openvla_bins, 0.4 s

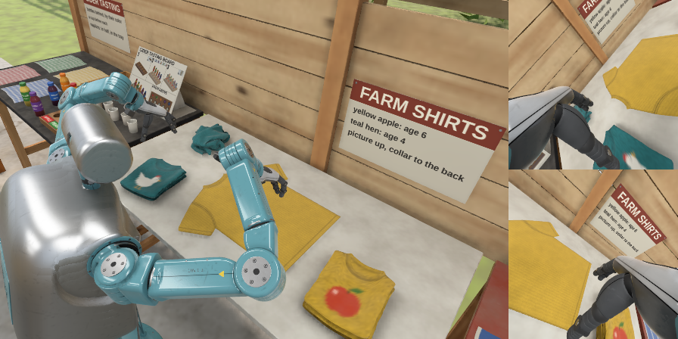R 26 84 996, -4 80 60, 81 -32 49, 96, tips 15 -12 123, 21 106 124, 4 106 125. L -338 -125 1225, -4 80 60, -81 32 -49, 96, tips 15 12 123, 21 -106 124, 4 -106 125. Base. Camera 906, 4 -80 -60

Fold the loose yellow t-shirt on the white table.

128 128 128 128 128 128 255 128 128 128 128 128 128 128 128 128 128 128 128 128 128 128 255 128 128 128 128 128 128 128 128 128 109 40 149
